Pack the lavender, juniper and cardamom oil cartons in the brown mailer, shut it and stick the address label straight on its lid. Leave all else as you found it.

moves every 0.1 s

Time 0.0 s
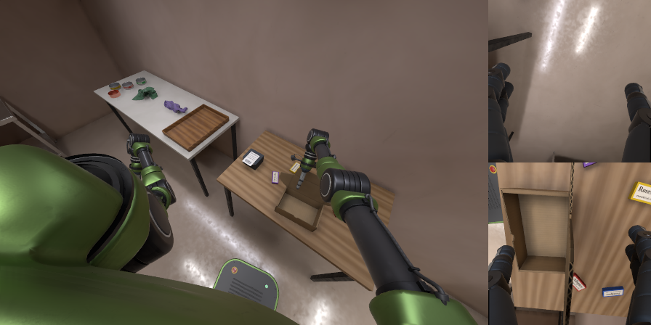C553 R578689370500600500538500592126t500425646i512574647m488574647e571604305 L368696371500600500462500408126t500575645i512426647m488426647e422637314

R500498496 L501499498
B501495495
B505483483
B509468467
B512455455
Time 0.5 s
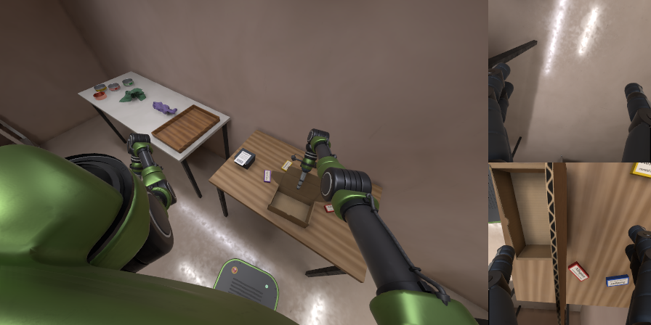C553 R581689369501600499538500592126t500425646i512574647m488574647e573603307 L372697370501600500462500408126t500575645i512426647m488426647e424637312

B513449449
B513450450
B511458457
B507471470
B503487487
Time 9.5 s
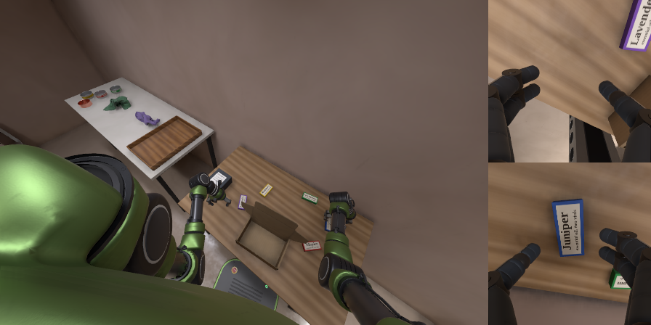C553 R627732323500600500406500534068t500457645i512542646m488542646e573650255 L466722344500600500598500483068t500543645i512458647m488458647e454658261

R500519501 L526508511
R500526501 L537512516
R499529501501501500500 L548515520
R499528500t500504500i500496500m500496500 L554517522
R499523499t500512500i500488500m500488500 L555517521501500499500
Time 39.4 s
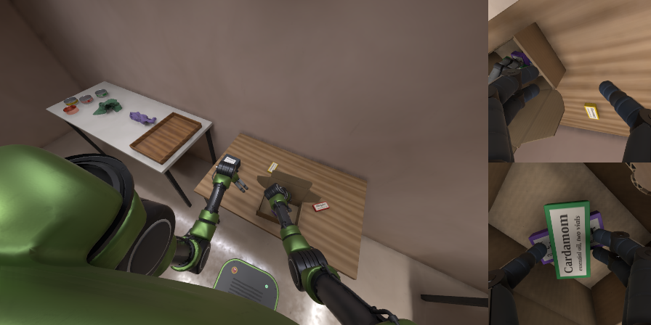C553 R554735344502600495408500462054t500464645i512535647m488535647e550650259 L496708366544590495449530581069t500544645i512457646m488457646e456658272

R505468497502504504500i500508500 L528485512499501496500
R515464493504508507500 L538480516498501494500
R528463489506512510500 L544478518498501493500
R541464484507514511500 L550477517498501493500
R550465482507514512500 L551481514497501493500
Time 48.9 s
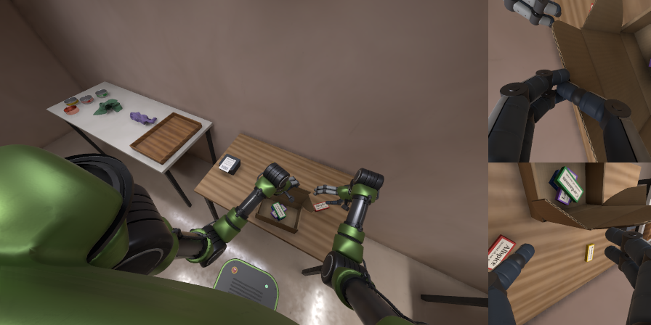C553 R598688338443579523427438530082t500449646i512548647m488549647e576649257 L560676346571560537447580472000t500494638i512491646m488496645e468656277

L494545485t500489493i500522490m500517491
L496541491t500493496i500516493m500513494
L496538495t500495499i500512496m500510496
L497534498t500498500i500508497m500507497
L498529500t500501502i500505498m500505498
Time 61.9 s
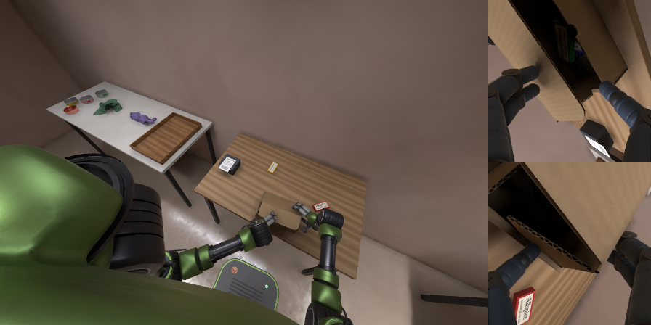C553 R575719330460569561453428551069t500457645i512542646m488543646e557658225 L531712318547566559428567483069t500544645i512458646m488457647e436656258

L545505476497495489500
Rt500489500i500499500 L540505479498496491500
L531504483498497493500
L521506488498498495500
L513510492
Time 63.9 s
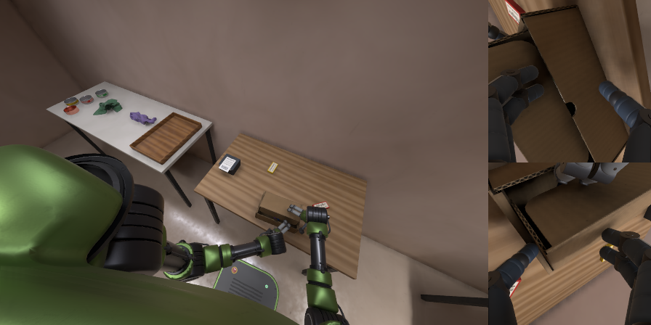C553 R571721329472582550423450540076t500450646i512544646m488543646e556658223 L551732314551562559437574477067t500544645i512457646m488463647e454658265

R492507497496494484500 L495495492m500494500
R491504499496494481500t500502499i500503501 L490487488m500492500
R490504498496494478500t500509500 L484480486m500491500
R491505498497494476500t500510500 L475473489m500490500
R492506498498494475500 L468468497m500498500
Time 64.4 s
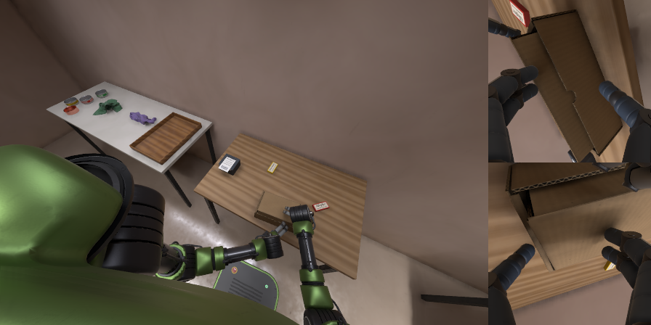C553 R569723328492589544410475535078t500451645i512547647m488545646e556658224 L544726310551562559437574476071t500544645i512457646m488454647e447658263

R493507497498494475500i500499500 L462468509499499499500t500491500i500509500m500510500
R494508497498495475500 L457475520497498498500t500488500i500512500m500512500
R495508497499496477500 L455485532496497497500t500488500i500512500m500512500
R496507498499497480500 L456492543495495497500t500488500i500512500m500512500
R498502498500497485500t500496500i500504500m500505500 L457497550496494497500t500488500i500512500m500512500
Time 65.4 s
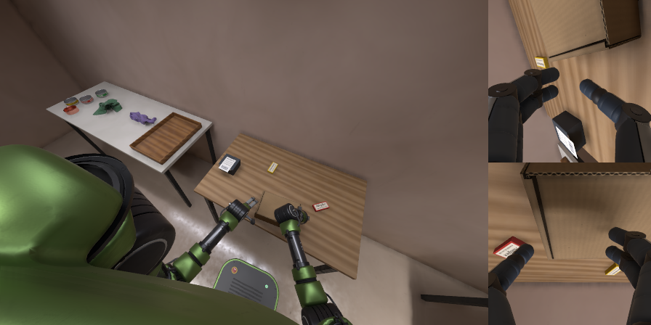C553 R569721329510591541404498529085t500449645i512552647m488550646e556658226 L509719344549562562447577464023t500520645i512480646m488479647e440655248

R512491509496498523500 L451504550504493495500t500499500i500502500m500502500
R513494510496498524500i500499500 L451504550505493494500t500493497i500506498m500507498
R513495510496498525500t500506500i500496500m500495500 L450505550505494493500t500503501i500500501m500500501
R513495510496498525500i500496500 L450505549505494493500i500499501
R512496510496498525500i500495500m500495500 L449505549505494493500t500504502m500498501
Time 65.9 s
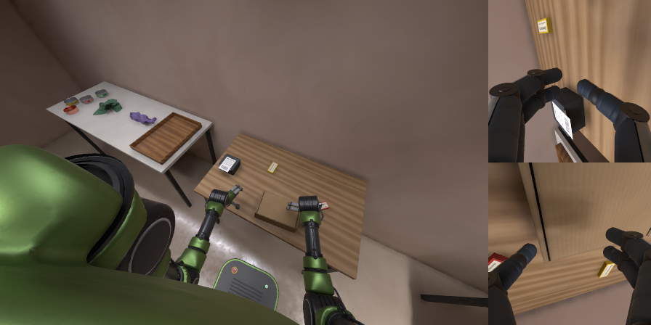C553 R573719333477591535410466527077t500453645i512548647m488546646e557657232 L489721365549553569458584465018t500518645i512483646m488482646e450657249

R512496510495498524500t500505500i500495500m500495500 L448505548506494492500
R512496510495498524500t500505500i500495500m500495500 L448505548506495491500
R512497510495498524500t500505500i500495500m500495500 L448506547506496491500
R511497509496499523500t500505500i500495500m500495500 L449507548506496490500
R510497507497499520500t500505500i500495500m500495500 L451510548507496489500
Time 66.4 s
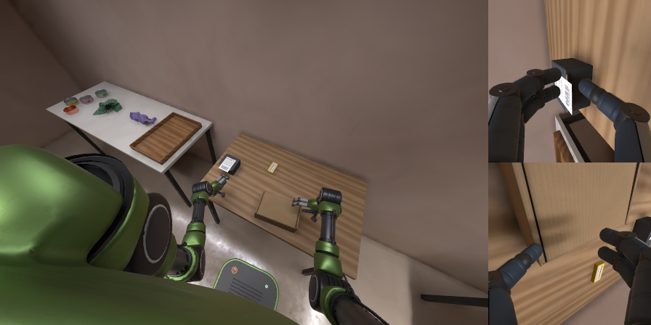C553 R577718337446580528425440528064t500460645i512541647m488540646e564655244 L468723385551541576472591470020t500519646i512482647m488482647e454658264

R508497505497499515500t500505500i500495500m500495500 L458513546507496487500
Rt500505500i500495500m500495500 L470517542507497487500
Rt500505500i500495500m500495500 L483519534506497489500
Rt500505500i500495500m500495500 L495518525
Rt500505500i500495500m500495500 L501514515
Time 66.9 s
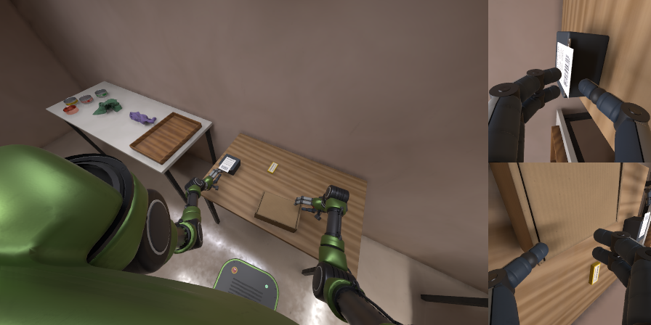C553 R579717338438574526431433529050t500467645i512535647m488533647e568653249 L459730400554526580488597477020t500519646i512482647m488482647e449655285

Rt500505500i500495500m500495500
Rt500505500i500495500m500495500 L502502502500500500500
Rt500505500i500495500m500495500
Rt500505500i500495500m500495500
Rt500505500i500494500m500495500
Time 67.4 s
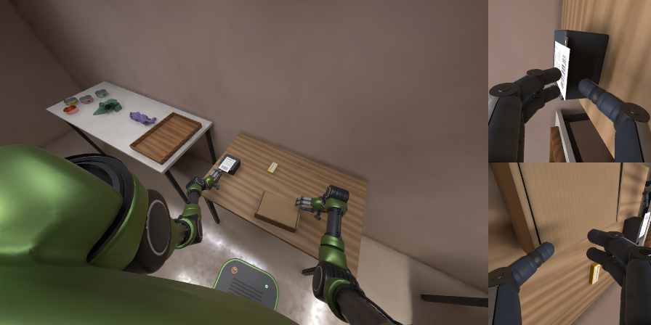C553 R579717338438574526431433529036t500474645i512528647m488526647e567653249 L460732402554526580488597477020t500519646i512482647m488482647e448654289

Rt500505500i500494500m500495500
Rt500505500i500494500m500495500
Rt500505500i500494500m500495500 L501499498
R500500498t500505500i500494500m500495500
Rt500505500i500494500m500495500
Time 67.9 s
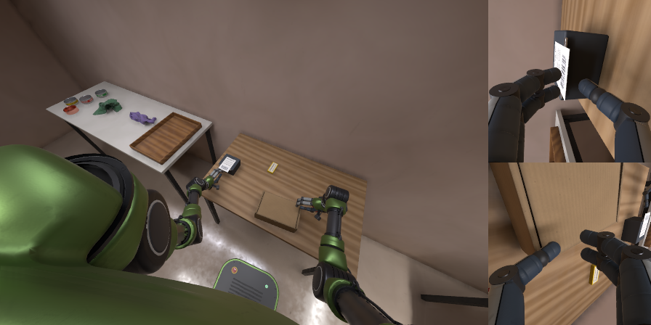C553 R579717338438574526431433529021t500481645i512519647m488519647e568653249 L460732401554526580488597477020t500519646i512482647m488482647e448655289

Rt500505500i500494500m500495500
R500499498t500505500i500494500m500495500
Rt500505500i500494500m500495500
Rt500505500i500494500m500495500
Rt500505500i500494500m500495500
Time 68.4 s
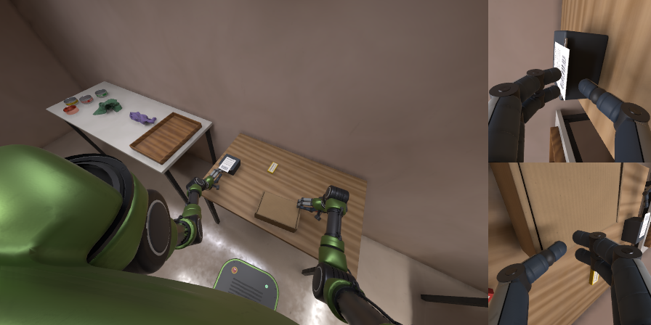C553 R579717338438574526431433529006t500489645i512511647m488513647e567653249 L460732401554526580488597477020t500519646i512482647m488482647e449655288

Rt500505500i500494500m500495500
Rt500505500i500494500m500495500 Lt500499500i500501500m500501500
Rt500504500m500495500 L502499503
Rm500495500 L505500508
Rt500508497i500493497m500494498 L508500513
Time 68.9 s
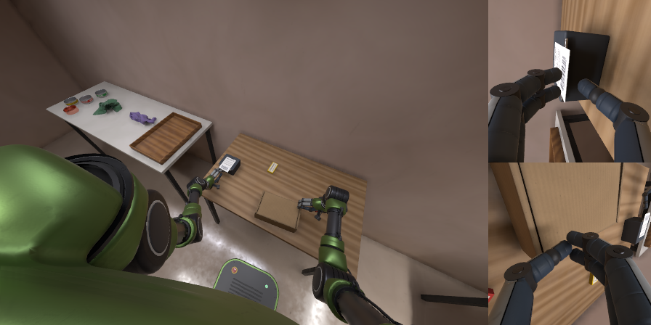C553 R579717338438574526431433529000t500494646i512505647m488506647e567653249 L461732403554526580488597477018t500518646i512483647m488483646e448654290

Rt500518490i500485492m500486493 L509500515t500496500i500504500m500504500
Rt500522487i500482490m500484491 L509500514t500495500i500505500m500505500
Rt500518489i500485492m500486493 L508499513t500495500i500505500
Rt500515491i500487493m500488494 L505499508t500495500i500505500m500505500
Rt500508495i500492496m500493497 Lt500495500i500505500m500505500
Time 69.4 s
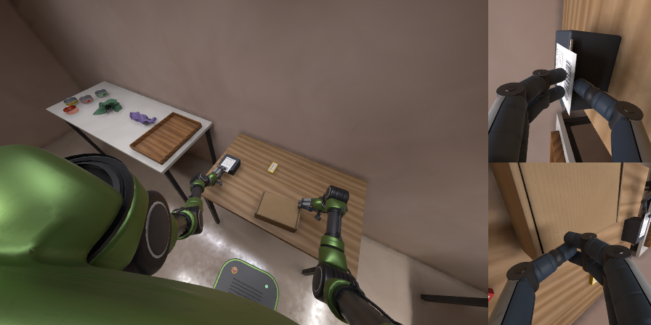C553 R579717337438574526431433529000t500499643i512502646m488503645e567653249 L464732408554526580488597477007t500512646i512489647m488489647e448652296

Rt500502499i500497499m500498499 Lt500495500i500505500m500505500
Rt500498501i500501500m500502501 Lt500495500i500505500m500505500
Rt500498500 Lt500495500i500505500m500505500
Rt500499500 Lt500497499i500503499m500503499
Lt500492496i500506497m500506497
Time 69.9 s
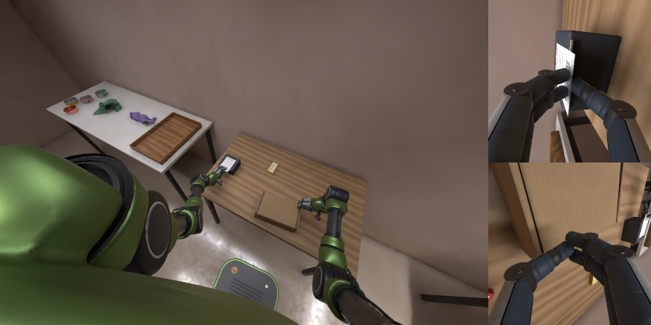C553 R579717338438574526431433529000t500496644i512504646m488505646e567653249 L464732408554526580488597477000t500508646i512493647m488492647e448652297

Ri500499500 Lt500488493i500509495m500509495
Lt500488493i500509495m500509495
Lt500488494i500511496m500511496
Li500510496
hold
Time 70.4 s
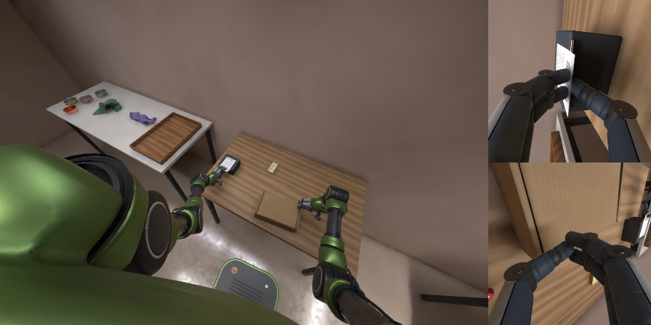C553 R579717338438574526431433529000t500496644i512504646m488505646e567653249 L464732409554526580488597477000t500507645i512494646m488493647e448652297

L500496498
Rm500499500 L499490496
L497481493
L494471489
L493461485500499500500
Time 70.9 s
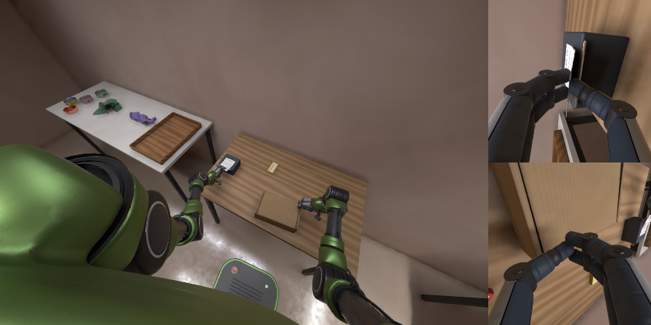C553 R579717337438574526431433529000t500496644i512504646m488504646e567653248 L463726406553526580488597477000t500506644i512494646m488494647e449654291

L494455482499499501500
L504457475498498502500
L521464468497496503500
L539474460496496503500
L550481456496496502500
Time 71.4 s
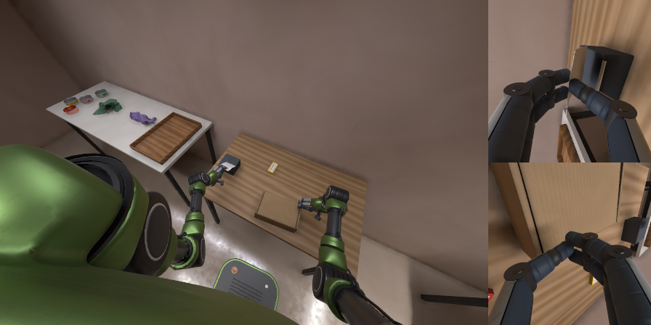C553 R579717338438574526431433529000t500496644i512504646m488504646e568653249 L470711395549532581485595472000t500506644i512494646m488494647e453657273

L554486454496497502500
L555488454497498501500
L555491454497499501500
L554492454497499501500
L554493454497499501500
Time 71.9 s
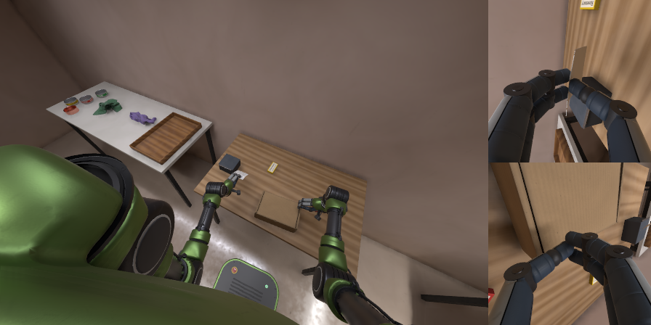C553 R579717338438574526431433529000t500496644i512504646m488504646e567653249 L492707377545537581484593466000t500506644i512494646m488494647e452657255

L555493454497500501500
L555494454497500500500
L555495454497500500500
L555496454497500500500
L555497454497500500500
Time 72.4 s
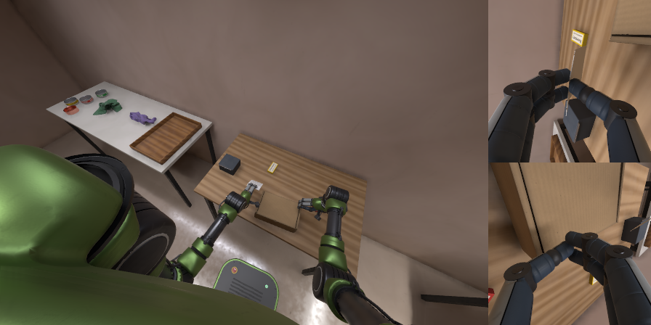C553 R579717338438574526431433529000t500496644i512504646m488504646e567653249 L515705358544541580483591462000t500506644i512494646m488494647e444656250

Rt500501500 L555498454497500500500
L556500455
L557503456498499500500
L557508458498499501500t500490496i500510496m500510495
L549508465498499501500
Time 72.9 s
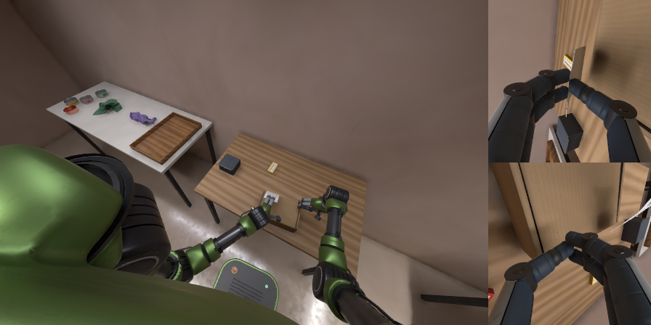C553 R579717338438574526431433529000t500496644i512504646m488505646e567653249 L538707340542544579483590459000t500506645i512494647m488494647e443657258

L534506476498499501500
L522505485
L518508489
L515513491
L510517492
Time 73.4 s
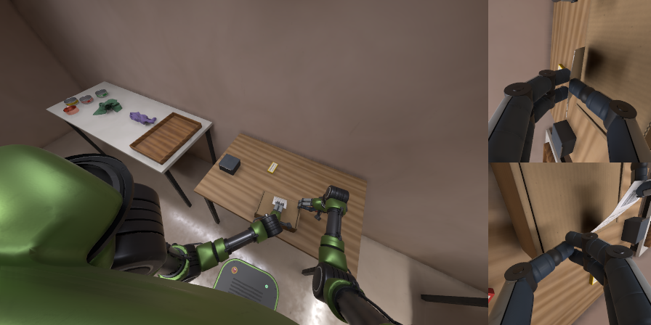C553 R579717338438574526431433529000t500496644i512504646m488505646e567653249 L548711335541545579483589458000t500506645i512494647m488494646e449658263

L503520491
L498521490
L496520489
L495520488
L494519488
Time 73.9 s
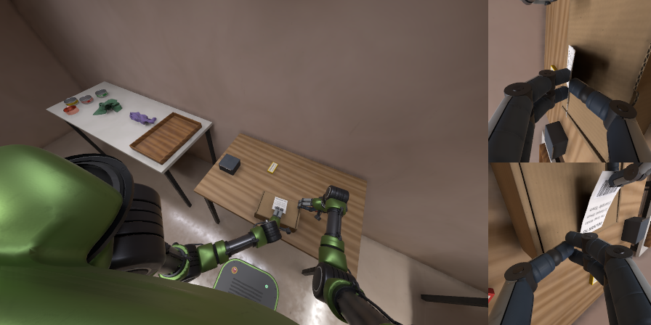C553 R579717338438574526431433529000t500496644i512504646m488505646e567653249 L548719331541545579483589458000t500506645i512494647m488494646e450658263

L494518489
L495514491
hold
hold
hold
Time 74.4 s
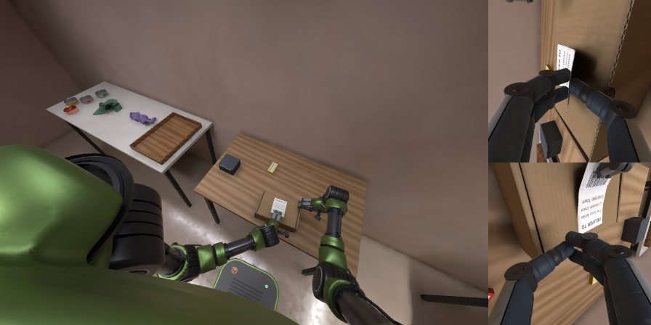C553 R579717338438574526431433529000t500496644i512504646m488505646e567653249 L546724328541545579483589458000t500506645i512494647m488494646e449658263

hold
hold
hold
R493501501 Li500511495
R486502502
R474505505
